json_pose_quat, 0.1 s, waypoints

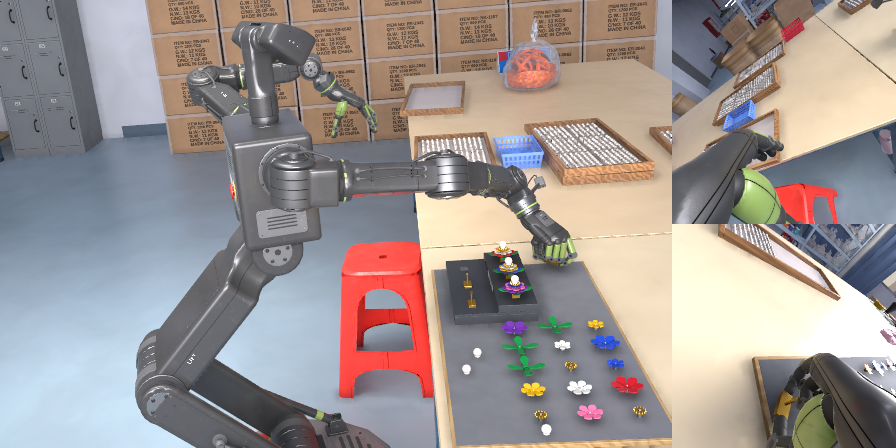R 643 -118 12, 1 -1 -100, 55 -84 1, 14, tips 17 26 107, 18 66 108, 6 44 66, -10 40 59, -21 41 53. L 315 457 253, 0 0 -100, -100 0 0, 96, tips 15 12 123, 21 -106 124, 4 -106 125, -13 -107 122, -28 -104 102. Base. Camera -153 -1725 815, 17 92 -35, 97 -21 -9
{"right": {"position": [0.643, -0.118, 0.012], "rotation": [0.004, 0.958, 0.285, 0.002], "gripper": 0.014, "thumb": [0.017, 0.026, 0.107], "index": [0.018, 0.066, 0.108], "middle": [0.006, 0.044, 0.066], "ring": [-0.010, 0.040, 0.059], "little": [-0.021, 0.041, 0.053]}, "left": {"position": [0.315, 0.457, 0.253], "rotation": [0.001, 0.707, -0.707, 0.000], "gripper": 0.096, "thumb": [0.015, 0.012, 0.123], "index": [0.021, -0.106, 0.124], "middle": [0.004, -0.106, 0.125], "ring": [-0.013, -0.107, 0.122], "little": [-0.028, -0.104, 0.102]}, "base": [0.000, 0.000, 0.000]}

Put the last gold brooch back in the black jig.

{"right": {"position": [0.611, -0.113, 0.072], "rotation": [-0.001, 0.974, 0.226, 0.001], "gripper": 0.000, "thumb": [0.017, 0.028, 0.106], "index": [0.018, 0.061, 0.106], "middle": [0.006, 0.044, 0.065], "ring": [-0.011, 0.043, 0.057], "little": [-0.021, 0.041, 0.052]}, "left": {"rotation": [0.000, 0.707, -0.707, 0.000]}}
